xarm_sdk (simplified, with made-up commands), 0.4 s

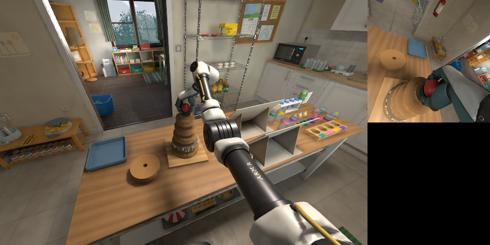R 660 -255 319, 0 0 -100, 52 85 0, 32, tips 16 23 124, 22 69 126, 4 70 125, -12 65 122, -27 67 109. Base. Head -20 36. Camera 82 -34 706, 75 -28 -60, -34 -94 0
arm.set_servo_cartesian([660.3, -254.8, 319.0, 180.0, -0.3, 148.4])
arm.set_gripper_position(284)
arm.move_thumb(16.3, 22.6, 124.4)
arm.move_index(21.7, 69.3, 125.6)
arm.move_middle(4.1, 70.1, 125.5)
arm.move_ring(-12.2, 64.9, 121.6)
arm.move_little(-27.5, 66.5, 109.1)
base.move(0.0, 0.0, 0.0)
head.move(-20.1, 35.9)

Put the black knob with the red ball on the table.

arm.set_servo_cartesian([660.5, -256.8, 332.2, 179.9, -0.4, 149.5])
arm.set_gripper_position(153)
arm.move_thumb(15.6, 43.9, 118.5)
arm.move_index(20.9, 56.5, 122.4)
arm.move_middle(4.4, 64.2, 123.8)
arm.move_ring(-12.2, 64.8, 121.7)
arm.move_little(-27.4, 66.4, 109.0)
base.move(0.0, -0.1, 0.0)
